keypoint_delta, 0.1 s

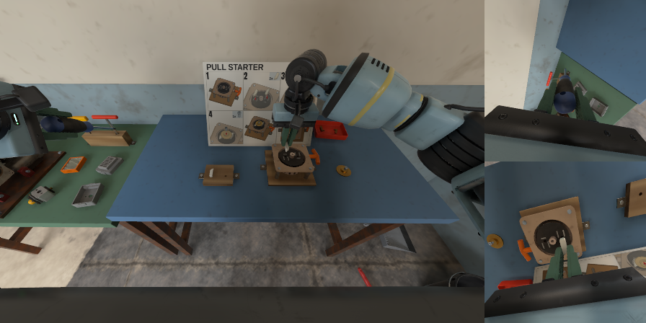R 141 350 378, 1 100 0, -100 1 0, 9. L -383 217 285, -11 65 75, 12 76 -64, 33. Base. Head 0 50. Camera 473, 0 76 64, 100 0 0

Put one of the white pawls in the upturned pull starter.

R539514508493499500511499500 L500500500499493506501507494 B500500500
